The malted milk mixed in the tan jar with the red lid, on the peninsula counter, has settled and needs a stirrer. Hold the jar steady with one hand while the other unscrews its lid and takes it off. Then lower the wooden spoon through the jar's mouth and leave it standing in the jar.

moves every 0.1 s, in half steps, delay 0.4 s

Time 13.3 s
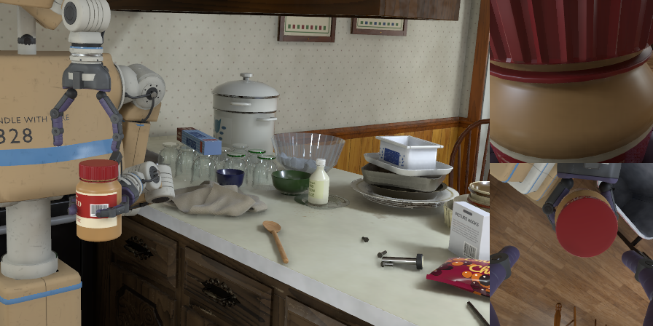C512 R427556558500600500598500478100t500441646i500558647e371483546 L426589550469506405405500531040t500533643i500477642e424611656

hold
L497498501
hold
R496506502 Li500543481
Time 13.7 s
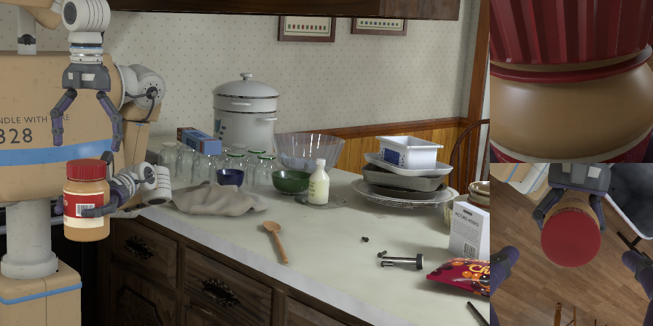C512 R427556558500600500598500478100t500441646i500558647e371483546 L423589549466507406406500534040t500533643i500477642e425611655

R497524501
R497538501
R497542501
R497540501
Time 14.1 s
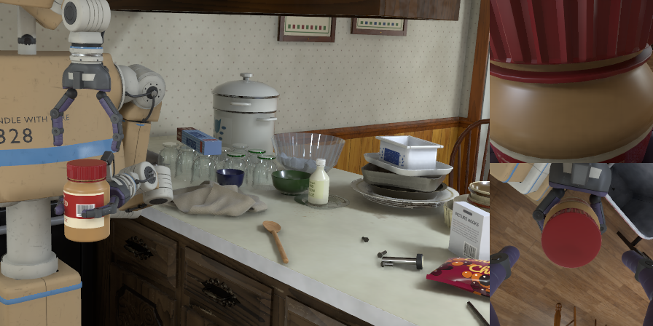C512 R427556558500600500597500478100t500441646i500558647e371483545 L423589549466507406406500535040t500533643i500477642e425611655

R497534501
R497522501t500507500i500496500
R496510502
hold
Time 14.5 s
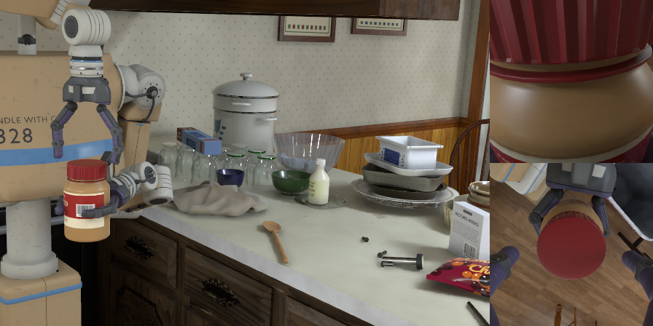C512 R427564558500600500597500478100t500441646i500558647e373487541 L424589549466507406406500535040t500533643i500476642e425611655

Rt500501500i500496500
Ri500496500
Rt500496500i500496500
Ri500496500
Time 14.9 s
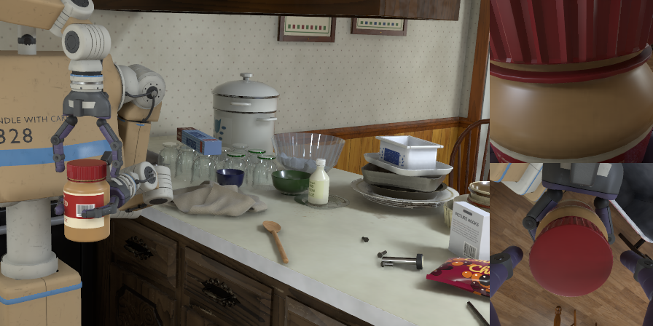C512 R427569558500600500598500478092t500446646i500555647e375489539 L424589549466507406406500535040t500533643i500476642e425611655

Ri500496500
Ri500496500
Ri500496500
Ri500496500
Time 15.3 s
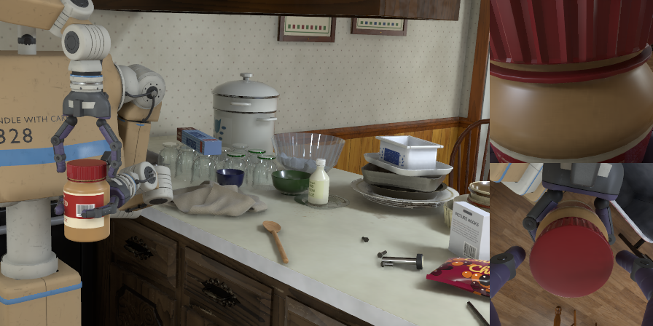C512 R427569558500600500598500478089t500445647i500550647e375489539 L424589549466507406406500535040t500533643i500476642e425611655

Ri500495500
Ri500495500 Lt500465486i500542482
Ri500495500
Rt500508500i500493500
Rt500523499i500474495
Rt500537494i500454484
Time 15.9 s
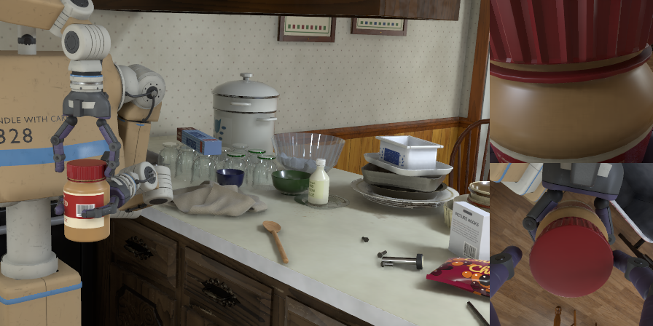C512 R427569558500600500598500478083t500444647i500544647e375489539 L424589549466507406406500535040t500533643i500476642e425611655

Rt500541489i500443473
Ri500444473
Rt500544485i500439468
Rt500543486
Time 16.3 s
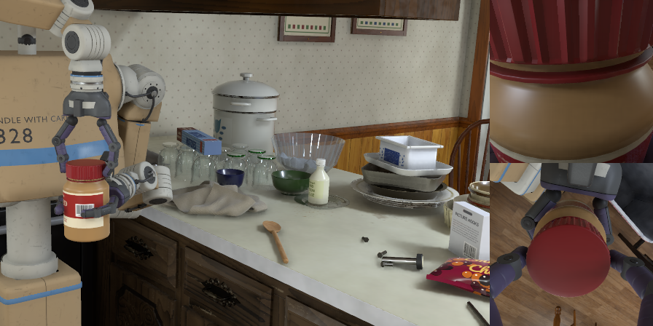C512 R427569558500600500598500478068t500455646i500539647e375489539 L423589549466507406406501535040t500533642i500477642e425611655

hold
R497496501500498500500i500439469
R497496501500492500500
R497496501500486500500
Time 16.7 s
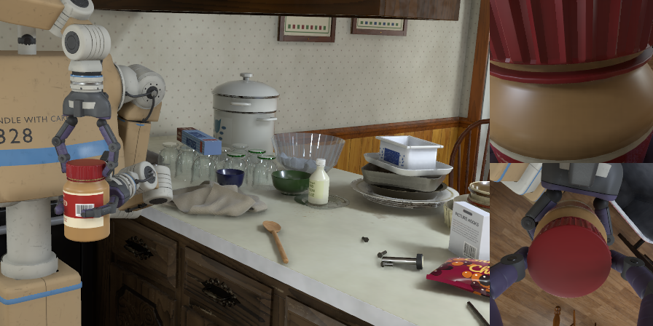C512 R427569558500600500598500478065t500457646i500539646e375489539 L423589549465507406406501535039t500533642i500477642e425611655

R496496502500480500500
R496496502500476500500 L497496501502502501500
R496496502500470500500
R496498502500464500500 L494498501
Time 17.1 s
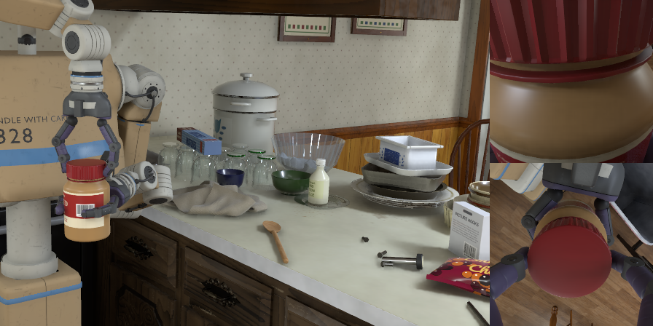C512 R427569558500600500599500483065t500457646i500539646e375489539 L424589549466507406406501534040t500533642i500477642e425611655

R495498504500458500500i500439468e495490508
R495498504500450500500
R495496504500440500500
R495496504500424500500
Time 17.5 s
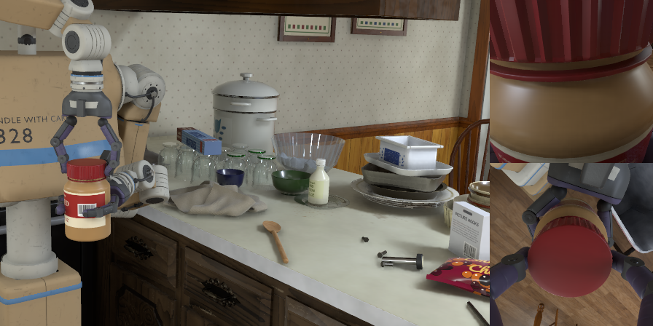C512 R427569558500600500600500498065t500458646i500539646e375489539 L424589549470508405405500530040t500533643i500477642e422610656

R495496504500406500500
R495496504500394500500e488482519
R496496502500388500500
R496496502500382500500
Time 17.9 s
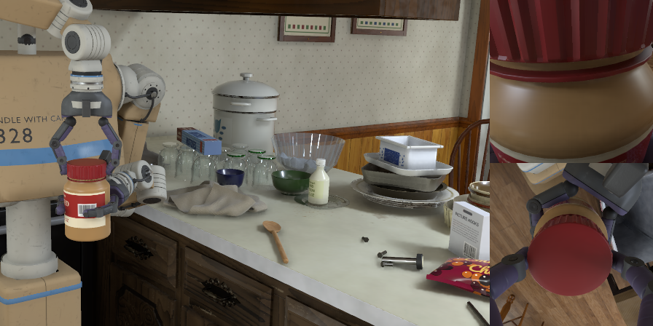C512 R427569558500600500597500525064t500458645i500539646e374487541 L424589549470508405404500530040t500533643i500477642e421610656

R496496502500382500500
R496496500500384500500e490484524
R496496500500384500500
R496496500500384500500 Li500541483
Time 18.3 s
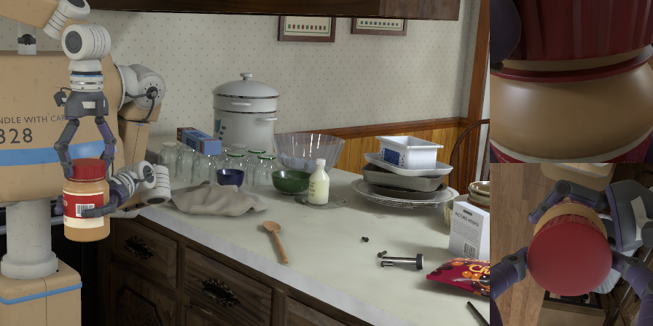C512 R427569558500600500553500585065t500458645i500539646e372484544 L423589549467507406406501533039t500533642i500477642e424611655

R497496501500382500500
R497496501500382500500e497496508
R497496501501384498500e498500499
R497496501501388498500e499500497
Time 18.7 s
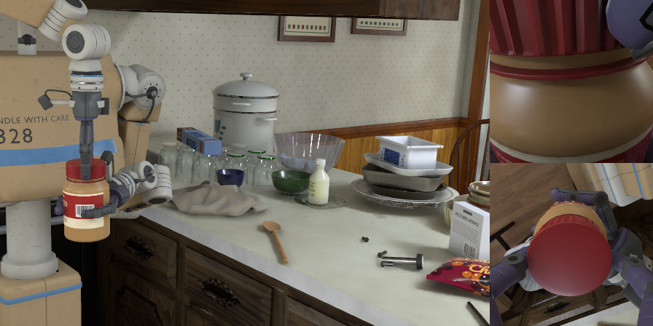C512 R427569558500600500463500593065t500458645i500539646e369480549 L423589549466508406406500534039t500533642i500477642e425611655

R498494499500386500500e501500498
R498494499500386500500e503502499
R497496501500384500500e502502501
R497496501498386499500e502500501
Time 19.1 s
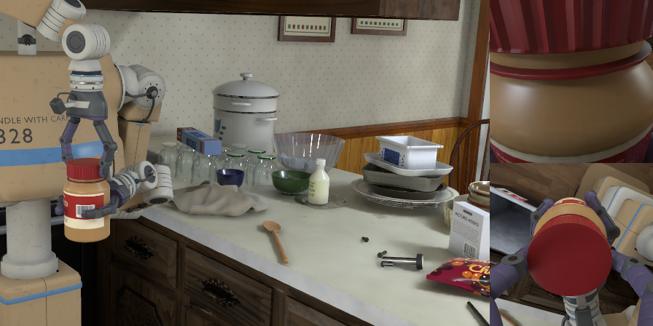C512 R427569558500600500405500533065t500458645i500539646e369480550 L424589549466507406406499534039t500533642i500477642e426611655

R499496502498384499500e502500501 L496496502
R499496502500386500500e502502501
R500496500500384500500e502502504
R500496500500386500500e502500501
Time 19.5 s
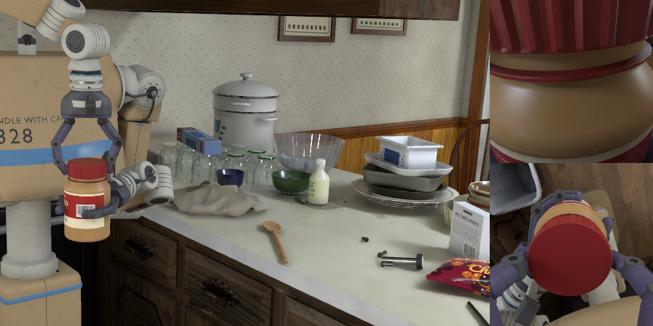C512 R427569558500600500408500461065t500458645i500539646e369480550 L424589549465507406406499535039t500533642i500477642e426611655

R499496502500386500500e503500499
R499496502500386500500e503502499
R499496502500386500500
R498496503500400500500e499498509
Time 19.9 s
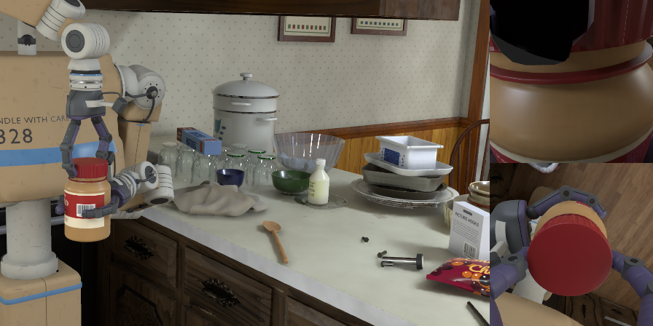C512 R427568558500600500467500406065t500458645i500539646e368480551 L424589549465507406406499535039t500533642i500477642e426611655

R498496503500430500500
R497494501501462498500
R497486501501484498500
R496482502500496500500
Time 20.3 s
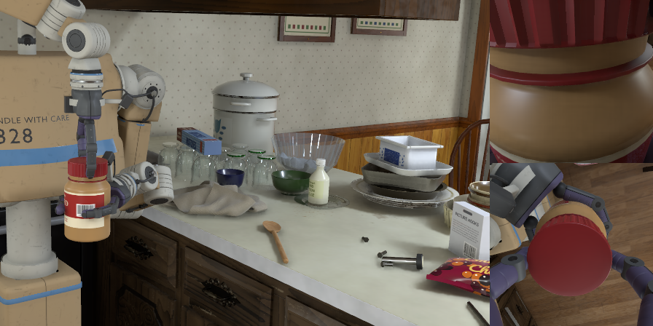C512 R427568558500600500553500415065t500458645i500539646e368479552 L424589549465507406406500535039t500533642i500477642e426611655

hold
hold
hold
R497482501
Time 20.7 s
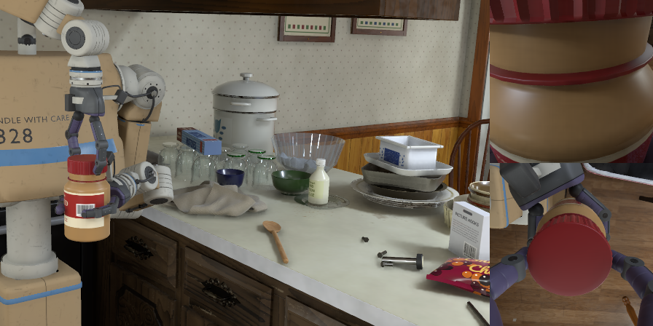C512 R427566558500600500567500426065t500458645i500539646e367478552 L424589549465507406406500535039t500533642i500477642e426611655

R497468501
R497464501
R497470501 L499496502
R497480501 L518500509501492498500
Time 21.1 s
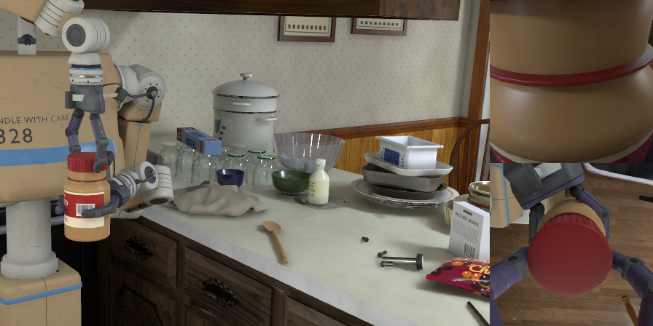C512 R427566558500600500567500426065t500458645i500539646e367478553 L424589549465507406406500535039t500533642i500477642e425611655

L541502521501484498500
L562506529503478499500
L576506536502474501500e487496536
L588508541500468500500t500465486i500541484e477492540
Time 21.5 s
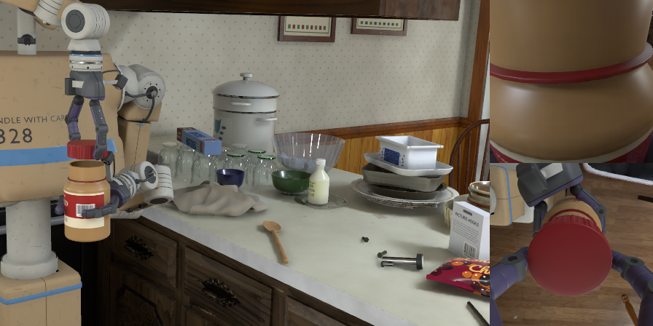C512 R427559558500600500567500426065t500458645i500539646e365477555 L424589549466507406406500534039t500533642i500477642e426611655

L594510543501466498500e477492540
L598510543501464498500e480492535
R497496501501502498500 L599510546501464498500e480492528
R497496501506508494500 L599510548500464500500e481492523
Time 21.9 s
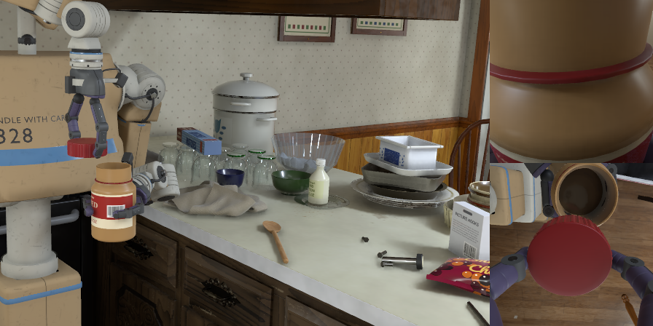C512 R427559558500600500567500426065t500458645i500539646e365476555 L441591557485507401401500515039t500533642i500477642e422610665

R498496499512518489500 L598510547500464500500e480492516
R497496498519528481500 L595510548503462499500e480492509
R497496498527534477500 L596510551503462499500e481494504
R501498498530538474500 L592510553500464500500e486496500
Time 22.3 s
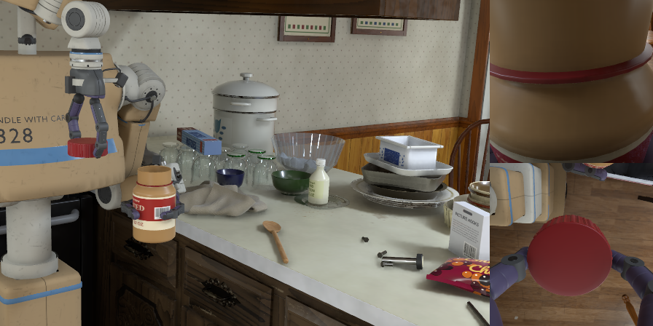C512 R427559558501600501566500425065t500458645i500539646e365476554 L460594565507507401400500493039t500533642i500477642e420609670

R504502500532538475500 L591510555500464500500e489500495
R508504503535538477500 L595510560500462500500e490502489
R511508502539536480500 L592510560502462501500
R513512501541536481500 L592508560502462501500
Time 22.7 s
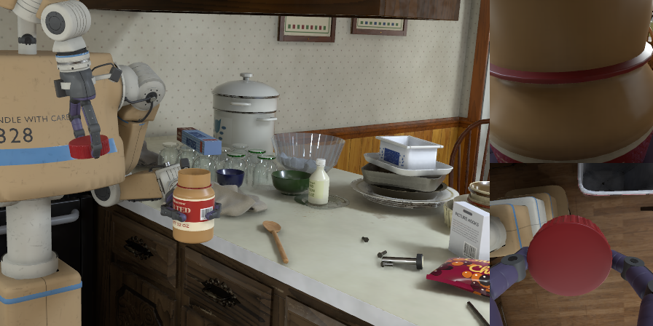C512 R428558558516598514550505413065t500458645i500539646e358477542 L481597576532507406405501468039t500533642i500477642e416607673

R515516502541534483500 L589508561500464500500
R519518503543532484500 L588508563500464500500
R521522504545530486500 L587506564502462501500
R526526504546530487500 L588504567502462501500
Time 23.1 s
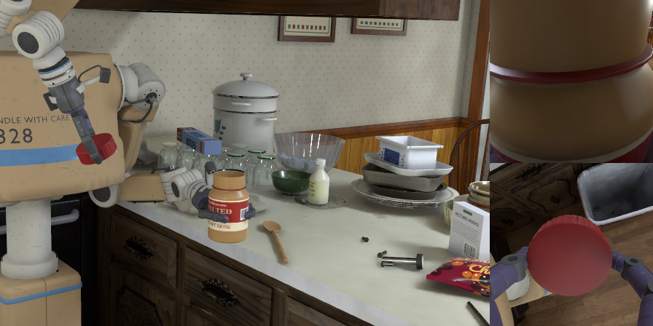C512 R431560559537587532526523406065t500458645i500539646e350483524 L502600589556507417417500444039t500533642i500477642e415607672

R527528505548526488500e500580451 L583502567502462501500
R532534506550524489500 L585502572500462500500
R535536508550522489500 L580502572500464500500
R537538509551520490500 L580498572502464501500
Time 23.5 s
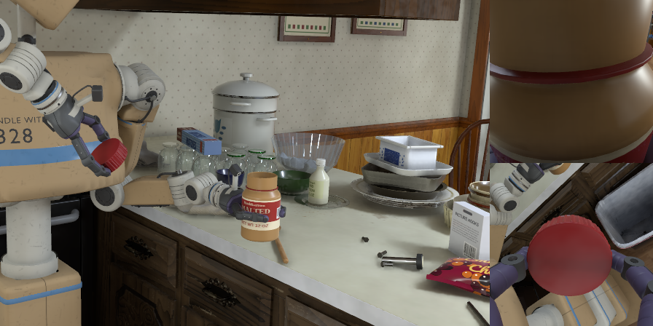C512 R436564560554570546508551414065t500458645i500539646e347497510 L522602603575507434434500425039t500533642i500477642e417608668

R541544509553518491500 L582498576502462501500
R544548509555514492500 L580496576500460500500
R547550511555512492500 L577496577499462502500
R547552511555508492500 L576496578501462503500
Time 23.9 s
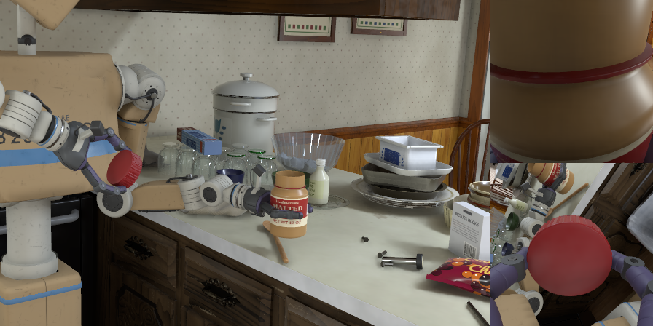C512 R444571561567547557499578437065t500458645i500539646e348515500 L540603618589506456455500410039t500533642i500477642e422610662

R546550513552506493500 L576496581502462501500
R539542510539504494500 L573496579502462501500
R525530509529504495500 L572494581500462500500
R511514505517502496500 L570492584499462502500
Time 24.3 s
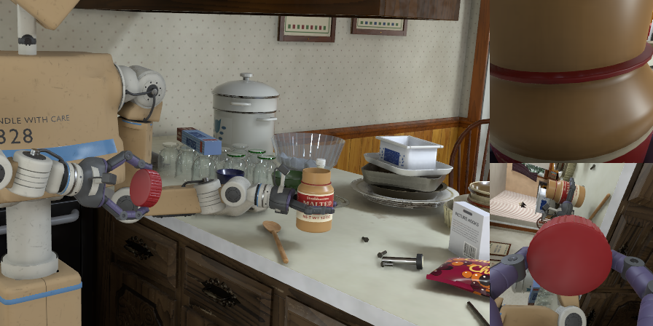C512 R456582564575517564498597477065t500458645i500539646e355548499 L559604638599506484484500401039t500533642i500477642e435612653

R501502503 L568492583499462502500
L569492586499460502500
R496498502 L569492586499462502500
L565492584499464502500
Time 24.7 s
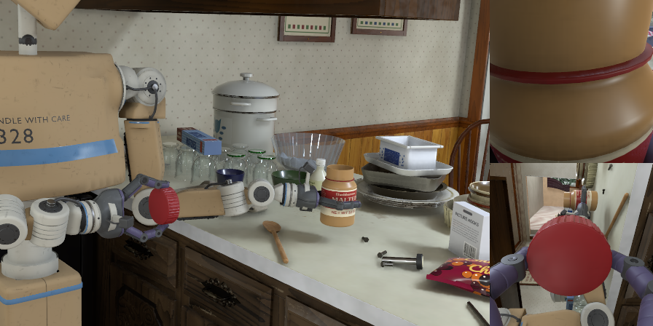C512 R462589565577501564499600499065t500458645i500539646e359562504 L573604653600506508507500400039t500533642i500477642e445611648

L559496575501466503500
L548512559501474503500
L529528537499484502500
L511536516499492502500
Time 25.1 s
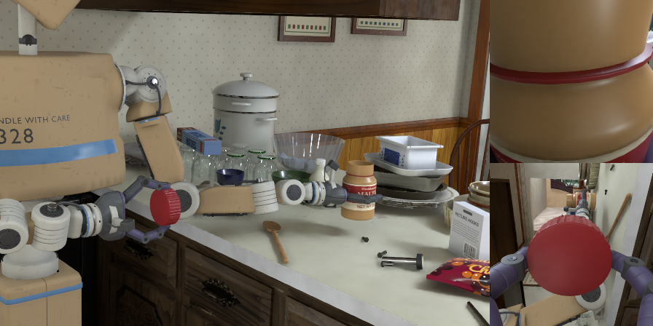C512 R463589565577500564500600500065t500458645i500539646e359564505 L588604672594506534534500406039t500533642i500477642e463606644

L501534506
L498528499
L498522499
L497510501
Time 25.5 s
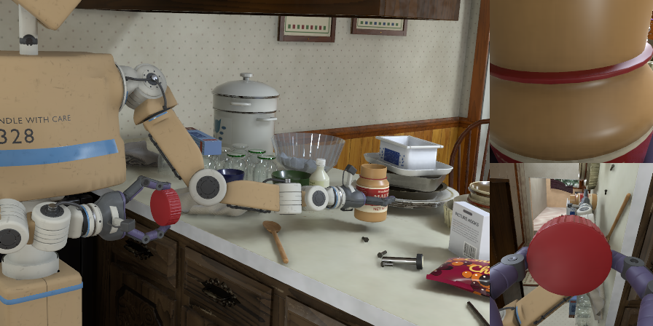C512 R463589565577500564500600500065t500458645i500539646e359564505 L597611684587506549549500413039t500533642i500477642e480596644

L497500501497500501500t500473491i500532490
L496498500t500490498i500511498
Lt500501500i500499500
Lt500502500i500497500
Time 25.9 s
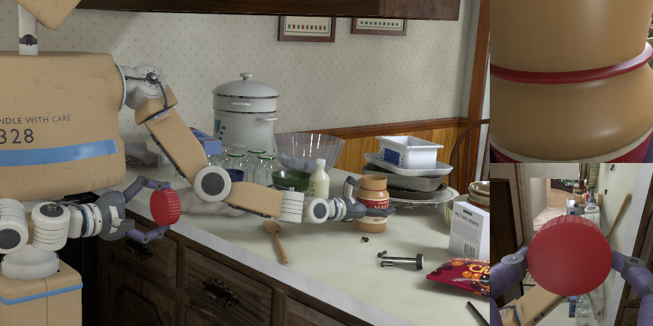C512 R463589565577500564500600500065t500458645i500539646e359564505 L597616684587506550550501413039t500533642i500477642e481595645

Lt500502500i500497500
Lt500516502i500479502
Lt500532502i500461502
Lt500531501i500457500
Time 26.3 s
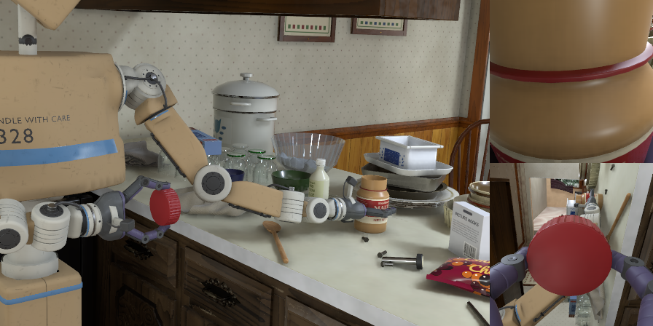C512 R463589565577500564500600500065t500458645i500539646e359564505 L597617684587507549550500413046t500537642i500474643e482595645

Lt500512500i500479500
Lt500499501i500497500
Li500505501
hold
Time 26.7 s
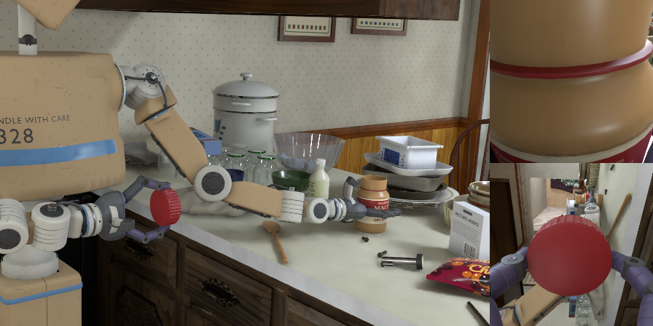C512 R463589565577500564500600500065t500458645i500539646e359564505 L597617684587507549550500413098t500561645i500446646e482595645

Lt500499500
hold
hold
hold
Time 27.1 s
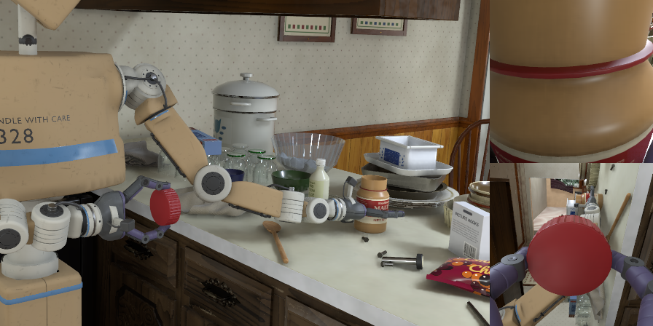C512 R463589565577500564500600500065t500458645i500539646e359564505 L597617684587507549550500413113t500565646i500435646e482595645

hold
hold
R497496501
hold
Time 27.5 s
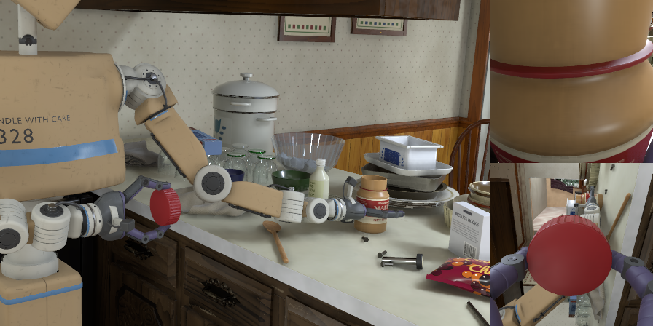C512 R463589565577500564500600500065t500458645i500539646e359564505 L597617684587507549550500413112t500564646i500435646e482595645

R499496502
hold
R497496501
L494494498
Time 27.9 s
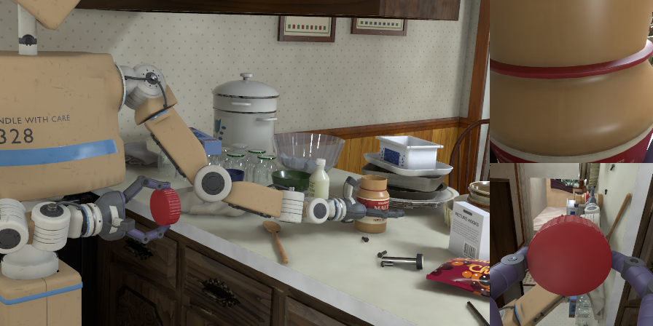C512 R463589565577500564500600500065t500458645i500539646e359564505 L597617684587507549550500413112t500564646i500435646e482595645

L478492491
L458488481
L444484472
L439478469
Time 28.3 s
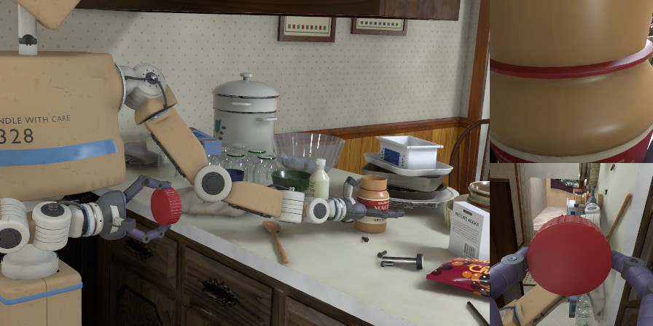C512 R463589565577500564500600500065t500458645i500539646e359564505 L597617684587507549550500413112t500564646i500435646e482595645

L434468466499498502500
R497498501 L429460462498500506500t500496500i500506500
L428452460498512515500
L434448458498526522500
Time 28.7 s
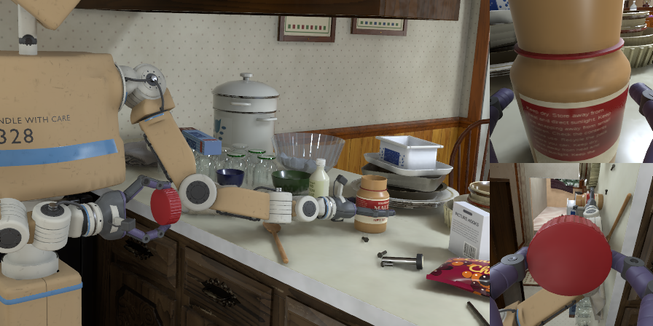C512 R463589565577500564500600500065t500458645i500539646e359564505 L588615679587507549549500413112t500564646i500435646e473600641

L448450463499542528500t500498500
L464458468501550529500t500500501i500506501e481518549
L472466473503548525500t500490501i500520501
L478476479502538520500t500497500i500507501
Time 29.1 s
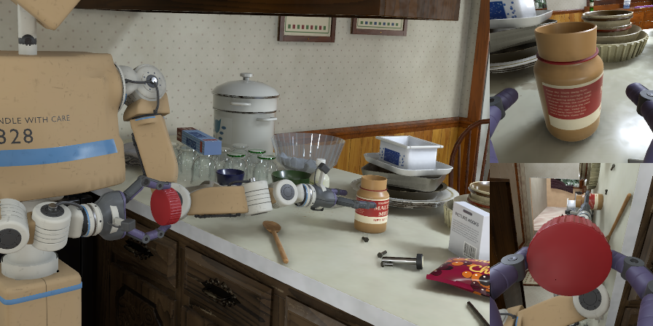C512 R463589565577500564500600500065t500458645i500539646e359564505 L573606669590518541541503409103t500561646i500441646e456606634

L481478481502532515500t500501499i500494499e511506547
L481478481500532514500e521500530
L484482485500528512500i500492499e536490504
L484488488501524510500e553482484
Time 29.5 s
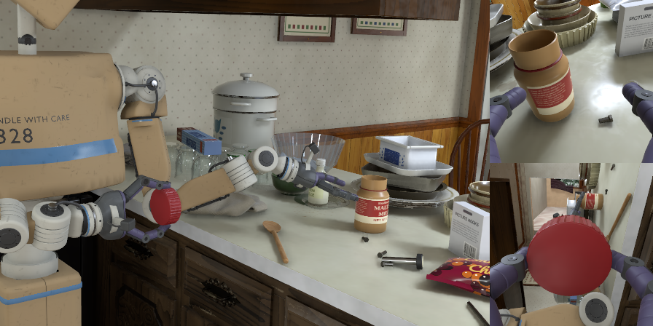C512 R463589565577500564500600500065t500458645i500539646e360564505 L567599662593534512509508401084t500554647i500454647e453609644

L485490486499522509500e573472478
L489484498500518504500e568480550
L490486494498518506500e539486671
L485498486500522512500e525474700
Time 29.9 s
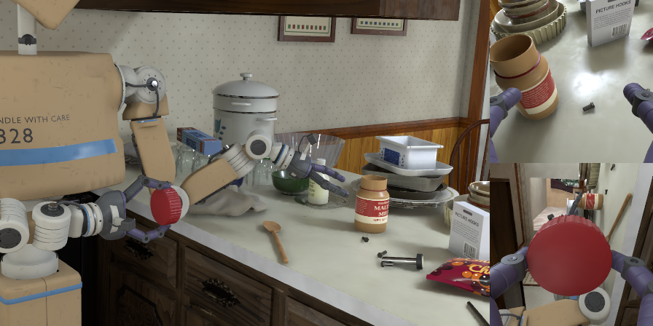C512 R463589565577500564500600500065t500458645i500539646e360564505 L564596659591541496492509401099t500559646i500443646e456609648

L478502479498528515500e526450658
L466488467497546517500e531420657
L453480454497562519500e532400652
L443480448496570521500e525400622
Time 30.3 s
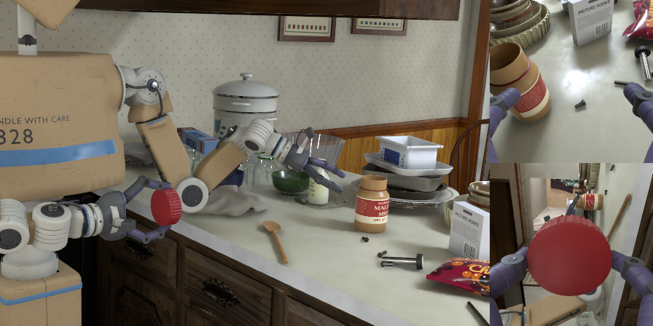C512 R463589565577500564500600500065t500458645i500539646e359564505 L561594656587546484478509403100t500559646i500442646e466604670

L440478446493570519500e520410584
L437478442490570515500e518420561
L434480440490570512500e521426546
L431482437486572510500e524428534
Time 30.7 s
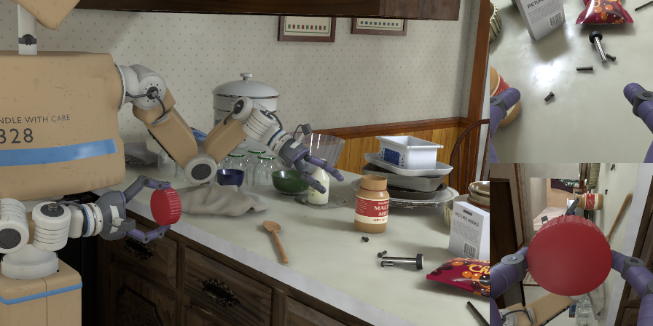C512 R463589565577500564500600500065t500458645i500539646e359564505 L552592647569555454443503418100t500559646i500442646e470588699

L427484433482570510500e531440515
L424486429479568508500
L422490425477568507500
L417492422473568505500
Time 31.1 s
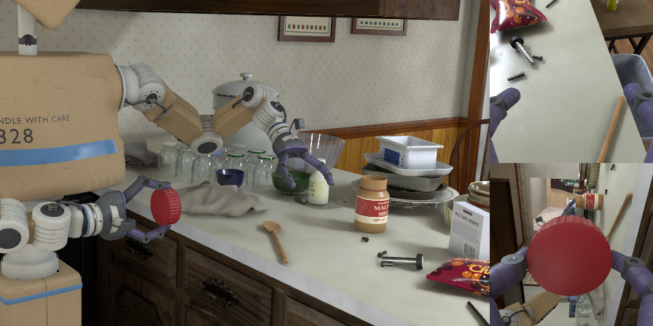C512 R463589565577500564500600500065t500458645i500539646e359564505 L538589633533556424411492455100t500559646i500442646e474572710

L414494422471564505500
L417494426471558505500
L420496428471554505500
L424498433471548505500
